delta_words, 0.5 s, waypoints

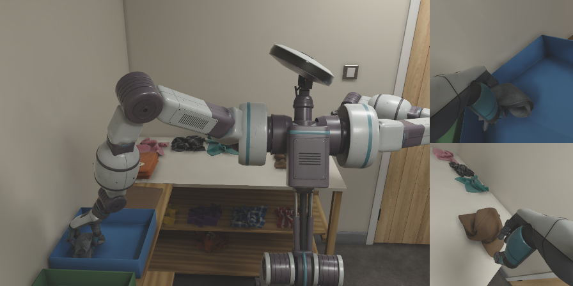R 579 811 1893, 0 100 1, -38 -1 92, 35, tips 22 30 153, 30 85 155, 6 86 155. L -489 962 1215, -5 100 -9, 100 4 -6, 20, tips 22 -37 153, 30 -76 154, 6 -78 154. Base. Camera 1815, 0 41 91, 100 0 0

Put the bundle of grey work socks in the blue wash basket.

R near 1 close 1t500500500i500500500m500500500 L left 6 down 12 near 26 tipaway 2 tipleft 1 close 1t499499500i500500500m500500500 B500500500
